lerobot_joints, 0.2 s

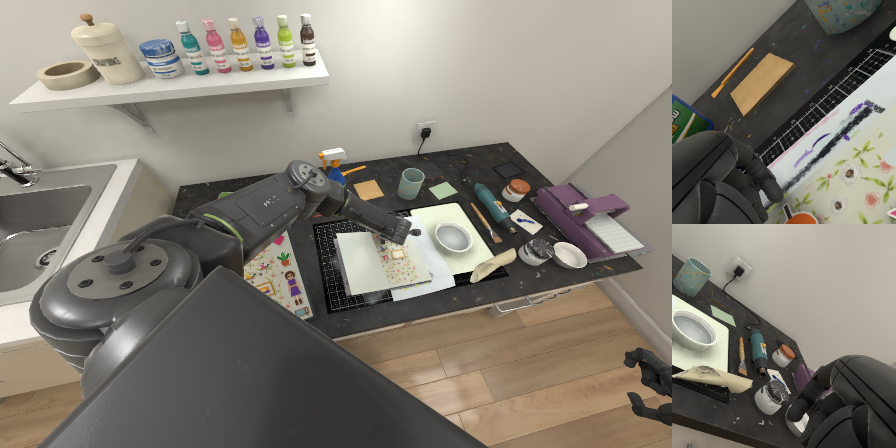R joints -50 52 41 130 70 -40 -9, 378 -380 234, 28 9 -96, 91 28 30, 22, tips 14 15 90, 14 63 92, 6 37 62, -8 34 55, -18 33 50. L joints 67 15 -115 67 40 -69 123, 567 134 17, 0 0 -100, -73 -69 0, 17, tips 14 -18 91, 14 -59 92, 5 -37 61, -8 -33 55, -18 -33 49. Torso joints 796. Base. Head 31 54. Camera 115 36 696, 49 30 -81, 52 -85 0
{"right_j1.pos": -50.0, "right_j2.pos": 51.9, "right_j3.pos": 41.4, "right_j4.pos": 129.9, "right_j5.pos": 70.1, "right_j6.pos": -40.1, "right_j7.pos": -9.2, "right_grip.pos": 27, "right_thumb_x.pos": 13.7, "right_thumb_y.pos": 15.4, "right_thumb_z.pos": 90.3, "right_index_x.pos": 13.6, "right_index_y.pos": 63.5, "right_index_z.pos": 91.7, "right_middle_x.pos": 5.6, "right_middle_y.pos": 36.6, "right_middle_z.pos": 61.9, "right_ring_x.pos": -8.3, "right_ring_y.pos": 33.8, "right_ring_z.pos": 55.3, "right_little_x.pos": -17.9, "right_little_y.pos": 32.6, "right_little_z.pos": 49.8, "left_j1.pos": 67.5, "left_j2.pos": 15.0, "left_j3.pos": -114.9, "left_j4.pos": 66.7, "left_j5.pos": 40.4, "left_j6.pos": -69.2, "left_j7.pos": 122.7, "left_grip.pos": 21, "left_thumb_x.pos": 13.8, "left_thumb_y.pos": -18.1, "left_thumb_z.pos": 90.8, "left_index_x.pos": 14.1, "left_index_y.pos": -59.2, "left_index_z.pos": 91.8, "left_middle_x.pos": 5.1, "left_middle_y.pos": -36.5, "left_middle_z.pos": 61.0, "left_ring_x.pos": -8.4, "left_ring_y.pos": -33.3, "left_ring_z.pos": 54.6, "left_little_x.pos": -17.6, "left_little_y.pos": -33.1, "left_little_z.pos": 48.7, "t1.pos": 796.4, "forward.pos": 0.0, "left.pos": 0.0, "turn_left.pos": 0.0, "pan.pos": 31.5, "tilt.pos": 54.4}

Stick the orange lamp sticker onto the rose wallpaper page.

{"right_j1.pos": -50.0, "right_j2.pos": 51.9, "right_j3.pos": 41.2, "right_j4.pos": 129.8, "right_j5.pos": 70.1, "right_j6.pos": -39.9, "right_j7.pos": -9.3, "right_grip.pos": 28, "right_thumb_x.pos": 13.7, "right_thumb_y.pos": 15.2, "right_thumb_z.pos": 90.3, "right_index_x.pos": 13.7, "right_index_y.pos": 63.1, "right_index_z.pos": 91.8, "right_middle_x.pos": 5.6, "right_middle_y.pos": 36.6, "right_middle_z.pos": 62.0, "right_ring_x.pos": -8.3, "right_ring_y.pos": 33.9, "right_ring_z.pos": 55.2, "right_little_x.pos": -17.8, "right_little_y.pos": 32.6, "right_little_z.pos": 49.8, "left_j1.pos": 67.9, "left_j2.pos": 15.0, "left_j3.pos": -115.3, "left_j4.pos": 67.1, "left_j5.pos": 40.8, "left_j6.pos": -69.3, "left_j7.pos": 122.9, "left_grip.pos": 16, "left_thumb_x.pos": 14.1, "left_thumb_y.pos": -20.2, "left_thumb_z.pos": 90.8, "left_index_x.pos": 14.6, "left_index_y.pos": -54.8, "left_index_z.pos": 91.7, "left_middle_x.pos": 5.0, "left_middle_y.pos": -36.8, "left_middle_z.pos": 62.2, "left_ring_x.pos": -8.5, "left_ring_y.pos": -33.4, "left_ring_z.pos": 55.9, "left_little_x.pos": -17.3, "left_little_y.pos": -33.2, "left_little_z.pos": 49.6, "t1.pos": 797.3, "forward.pos": 0.0, "left.pos": 0.0, "turn_left.pos": 0.0, "pan.pos": 31.4, "tilt.pos": 54.4}
